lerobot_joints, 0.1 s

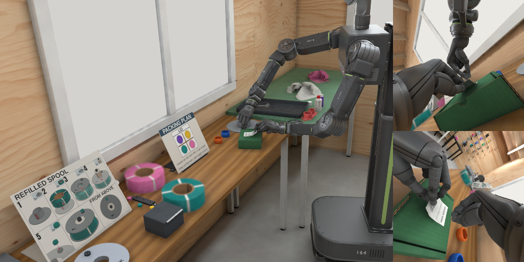R joints 83 11 -133 65 37 9 39, 592 25 83, 32 14 -94, 18 96 21, 0, tips 13 35 104, 20 42 105, 5 41 105, -8 35 51, -18 34 46. L joints 20 15 -70 77 -78 -67 116, 528 33 70, 84 1 -54, -54 -8 -84, 0, tips 13 -34 104, 19 -42 105, 5 -44 104, -9 -36 48, -18 -34 44. Torso joints 730. Base. Camera 411 1926 871, 21 -90 -38, -98 -19 -7
{"right_j1.pos": 82.7, "right_j2.pos": 11.3, "right_j3.pos": -132.7, "right_j4.pos": 65.2, "right_j5.pos": 36.9, "right_j6.pos": 9.4, "right_j7.pos": 38.7, "right_grip.pos": 0, "right_thumb_x.pos": 12.7, "right_thumb_y.pos": 34.5, "right_thumb_z.pos": 104.5, "right_index_x.pos": 19.7, "right_index_y.pos": 41.7, "right_index_z.pos": 104.9, "right_middle_x.pos": 5.3, "right_middle_y.pos": 41.1, "right_middle_z.pos": 105.1, "right_ring_x.pos": -8.2, "right_ring_y.pos": 35.0, "right_ring_z.pos": 50.7, "right_little_x.pos": -18.1, "right_little_y.pos": 33.9, "right_little_z.pos": 46.1, "left_j1.pos": 20.0, "left_j2.pos": 15.1, "left_j3.pos": -70.4, "left_j4.pos": 76.7, "left_j5.pos": -78.1, "left_j6.pos": -66.5, "left_j7.pos": 116.1, "left_grip.pos": 0, "left_thumb_x.pos": 12.6, "left_thumb_y.pos": -33.5, "left_thumb_z.pos": 104.4, "left_index_x.pos": 19.3, "left_index_y.pos": -42.2, "left_index_z.pos": 105.5, "left_middle_x.pos": 4.6, "left_middle_y.pos": -43.9, "left_middle_z.pos": 104.0, "left_ring_x.pos": -8.9, "left_ring_y.pos": -35.8, "left_ring_z.pos": 48.2, "left_little_x.pos": -18.0, "left_little_y.pos": -34.1, "left_little_z.pos": 43.7, "t1.pos": 730.1, "forward.pos": 0.0, "left.pos": 0.0, "turn_left.pos": 0.0}

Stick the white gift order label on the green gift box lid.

{"right_j1.pos": 80.0, "right_j2.pos": 9.8, "right_j3.pos": -132.2, "right_j4.pos": 62.0, "right_j5.pos": 36.5, "right_j6.pos": 10.0, "right_j7.pos": 38.1, "right_grip.pos": 0, "right_thumb_x.pos": 12.8, "right_thumb_y.pos": 38.6, "right_thumb_z.pos": 103.3, "right_index_x.pos": 19.0, "right_index_y.pos": 39.0, "right_index_z.pos": 104.2, "right_middle_x.pos": 5.2, "right_middle_y.pos": 38.7, "right_middle_z.pos": 103.9, "right_ring_x.pos": -8.3, "right_ring_y.pos": 34.6, "right_ring_z.pos": 50.8, "right_little_x.pos": -17.9, "right_little_y.pos": 34.0, "right_little_z.pos": 46.1, "left_j1.pos": 20.0, "left_j2.pos": 15.1, "left_j3.pos": -70.4, "left_j4.pos": 76.7, "left_j5.pos": -78.1, "left_j6.pos": -66.5, "left_j7.pos": 116.1, "left_grip.pos": 0, "left_thumb_x.pos": 14.4, "left_thumb_y.pos": -38.9, "left_thumb_z.pos": 102.9, "left_index_x.pos": 20.0, "left_index_y.pos": -42.3, "left_index_z.pos": 104.5, "left_middle_x.pos": 4.7, "left_middle_y.pos": -41.6, "left_middle_z.pos": 103.1, "left_ring_x.pos": -9.0, "left_ring_y.pos": -36.0, "left_ring_z.pos": 47.9, "left_little_x.pos": -17.7, "left_little_y.pos": -34.1, "left_little_z.pos": 43.7, "t1.pos": 730.1, "forward.pos": 0.0, "left.pos": 0.1, "turn_left.pos": 0.0}
